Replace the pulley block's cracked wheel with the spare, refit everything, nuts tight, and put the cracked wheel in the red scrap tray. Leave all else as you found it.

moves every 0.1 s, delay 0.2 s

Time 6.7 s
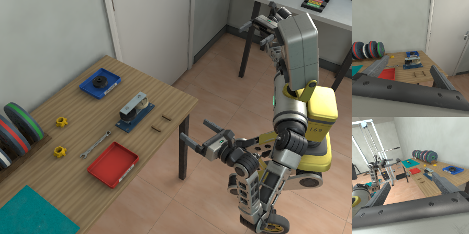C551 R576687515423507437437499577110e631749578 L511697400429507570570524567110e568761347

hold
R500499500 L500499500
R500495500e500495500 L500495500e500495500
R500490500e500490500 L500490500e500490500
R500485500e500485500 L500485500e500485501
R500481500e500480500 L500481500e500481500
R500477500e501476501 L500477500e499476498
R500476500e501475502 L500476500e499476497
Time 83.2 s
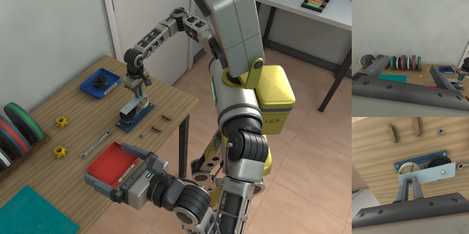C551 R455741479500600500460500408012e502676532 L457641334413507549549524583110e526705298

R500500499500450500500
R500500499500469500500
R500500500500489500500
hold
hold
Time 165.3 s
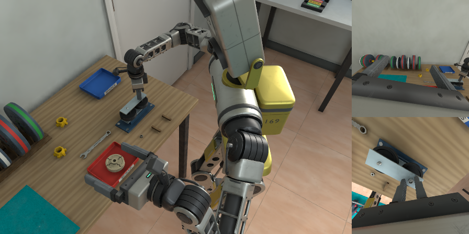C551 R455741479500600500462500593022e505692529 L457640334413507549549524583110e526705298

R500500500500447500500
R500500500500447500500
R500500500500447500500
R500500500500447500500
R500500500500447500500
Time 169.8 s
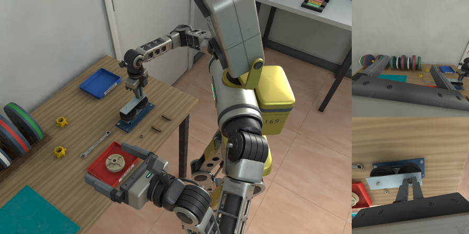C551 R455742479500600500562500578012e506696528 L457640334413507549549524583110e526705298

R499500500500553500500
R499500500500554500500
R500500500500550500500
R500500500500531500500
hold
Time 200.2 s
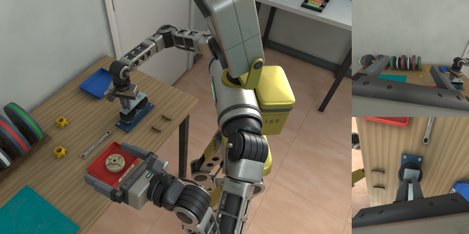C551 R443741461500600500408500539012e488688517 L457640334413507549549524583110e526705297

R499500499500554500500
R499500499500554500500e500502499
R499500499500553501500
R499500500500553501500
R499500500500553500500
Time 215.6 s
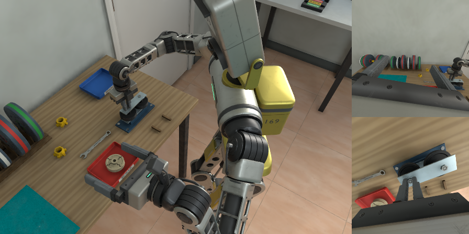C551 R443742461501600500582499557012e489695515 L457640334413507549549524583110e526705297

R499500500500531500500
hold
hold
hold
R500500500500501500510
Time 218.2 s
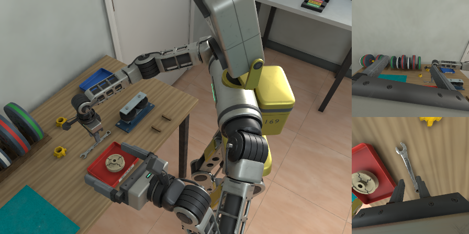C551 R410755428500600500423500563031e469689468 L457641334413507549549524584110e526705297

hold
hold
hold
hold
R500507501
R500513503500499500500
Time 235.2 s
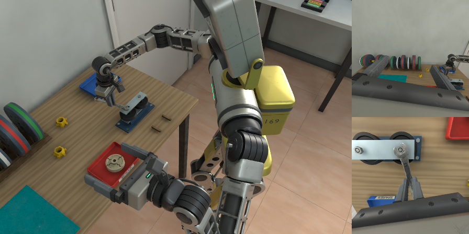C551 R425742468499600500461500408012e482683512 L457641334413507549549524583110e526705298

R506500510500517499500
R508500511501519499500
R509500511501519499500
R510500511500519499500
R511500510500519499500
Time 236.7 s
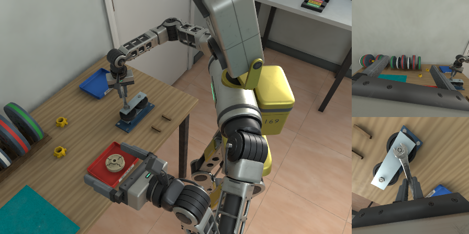C551 R438742479498600500402498479013e495684525 L457641334413507549549524583110e526705298

R518500500500520497500
R518500499500520497500
R517500498499518497500
R515501498499515497500
R513501497499511497500
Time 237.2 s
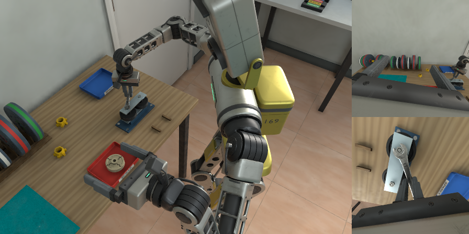C551 R444741480498600501401498511013e498684528 L457641335413507549549524583110e526705298

R511501497499509497500
hold
hold
hold
R504500499500500497500
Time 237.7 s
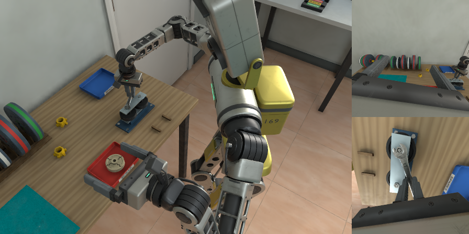C551 R445741480498600500402498520013e499684529 L457641335413507549549524583110e526705298

R501500499500497497500
R499500500499496498500
R499500500499496499500
R498500502
R498500504
R498500506500499500500
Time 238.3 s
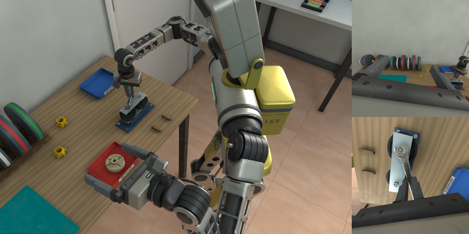C551 R445742480501600500401501515012e498684528 L457641334413507549549524583110e526705298

R498500508500499501500
R498500509
R499499508
R499499505
hold
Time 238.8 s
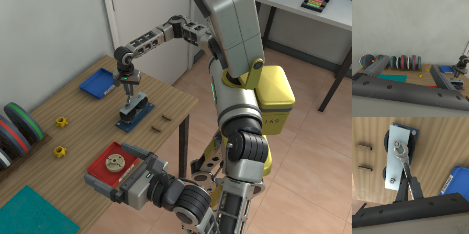C551 R444742484500600500401500513012e500683529 L457640334413507549549524583110e526705298

R500500500
hold
R500498500
R500491499
R498483497
R492481487500503500500
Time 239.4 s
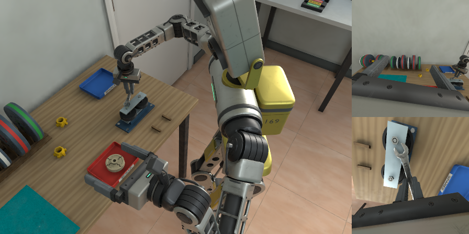C551 R444740485500600500401500513012e500682530 L457641334413507549549524583110e526705298

R485483475500506499500
R478493465501509499500
R474503459500511500500
R474510457500511501500e469506465
R474513457500511501500
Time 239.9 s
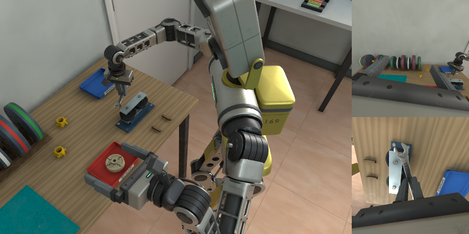C551 R435735470501600500403501526012e487684518 L457641334413507549549524584110e526705298

R474516458500511501500
R474519459500511501500
R475521460500511501500
R475523460500510501500
R476527462500509500500
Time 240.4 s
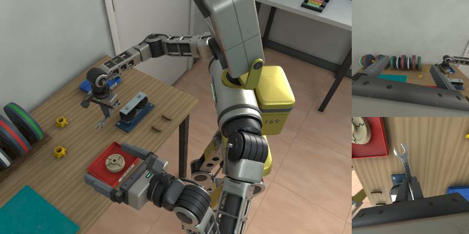C551 R420744447500600500411500546012e474688495 L457640334413507549549524584110e526705297

R478529465500509500500
R483528473499507501500
R487526481499505501500
R492522489500503501500
R496517495
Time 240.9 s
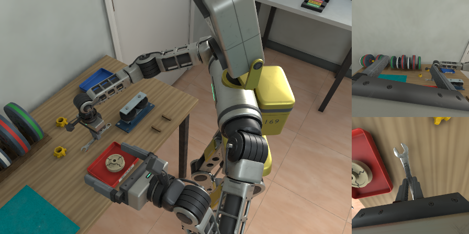C551 R410759430501600500419501558012e470691468 L457640334413507549549524584110e526705297

R498513499
R500510500
R500505500500501500500
hold
hold
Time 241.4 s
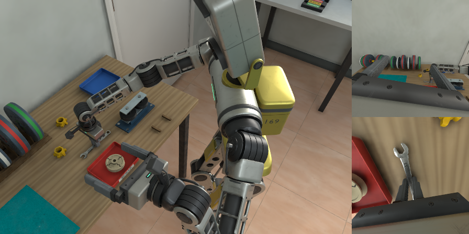C551 R409765429500600500420500559012e471692462 L458640334413507549549524583110e526705297

R500500500
R500500500500500500514
hold
hold
hold
R500499500
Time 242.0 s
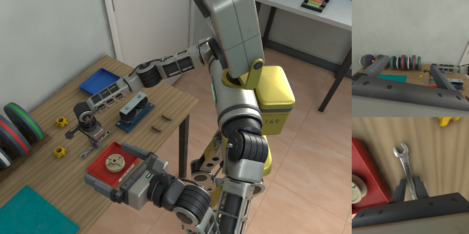C551 R409765429500600500420500560026e471692462 L457641334413507549549524583110e526705297

R501491501
R502482502499500501500
R506475507497500502503
R511473512496501504506
R517472517495502505500
R522472521493502506500
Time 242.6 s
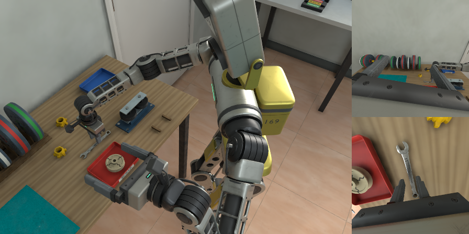C551 R412755432496600497420499560032e470691477 L457641334413507549549524583110e526705297

R525472525491502507504
R528472528490502509500
R530472529490502509504
R531473531489502509500
R532474531489502509505
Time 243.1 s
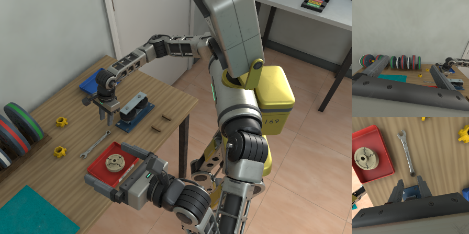C551 R425739446480596482423497564040e483690511 L457640334413507549549524583110e526705297

R532475532488502510500
R532476532488502510505
R532476533488502509500
R532477533488502509504
R533478533488502510500
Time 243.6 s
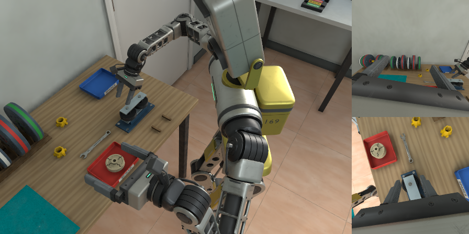C551 R443725464462585463427497568050e513680537 L457640334413507549549524583110e526705297

R533480532488502509504
R530483530489501508500
R524487526491502508500e548462493
R515494520493502506500
R508499512496501503500
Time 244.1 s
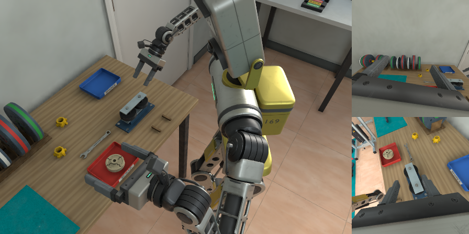C551 R460716480448568449429499571058e548653542 L457640334413507549549524583110e526705297

R503501505498500501500
hold
hold
hold
hold
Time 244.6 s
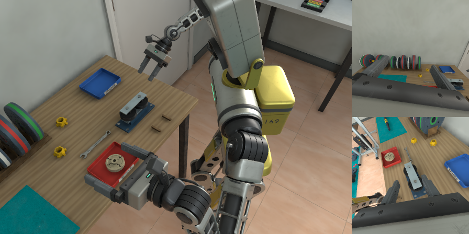C551 R462715483445564446430500572058e553652541 L457641334413507549549524583110e526705298

hold
hold
hold
hold
hold
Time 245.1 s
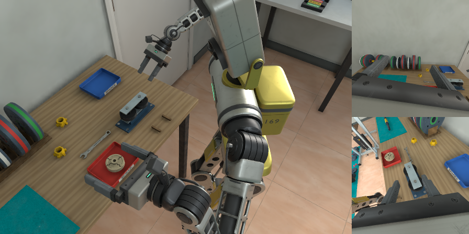C551 R462715483445564446430500571058e552652541 L457641334413507549549524583110e526705298

hold
hold
hold
hold
hold
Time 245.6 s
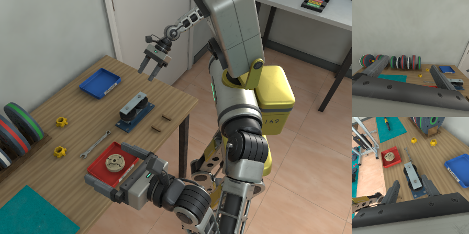C551 R462715483445564446430500571058e552652541 L457640334413507549549524583110e526705298

done
